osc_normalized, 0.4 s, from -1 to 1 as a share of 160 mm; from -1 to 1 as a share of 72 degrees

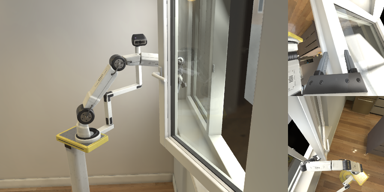R 469 292 1257, 20 -71 -67, 98 11 18, 42. Camera 1084 -801 1665, -56 76 -32, 81 58 -4

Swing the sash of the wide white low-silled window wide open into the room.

[-0.281, -0.398, 0.006, -0.035, 0.032, -0.069, -0.23]
